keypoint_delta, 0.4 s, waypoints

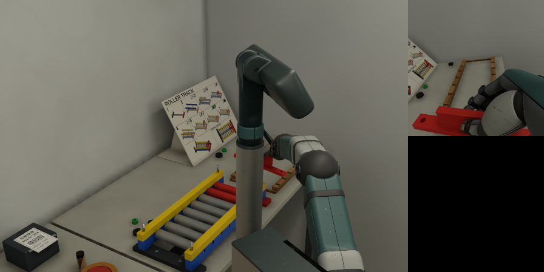R 187 779 1534, -59 64 49, 70 10 71, 7, tips 15 34 125, 25 55 125, 6 57 125. Base. Camera 955, -1 41 91, 100 2 0

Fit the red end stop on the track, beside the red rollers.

R434507537498505487485504480t504516495i497488495m500495498 B500500500
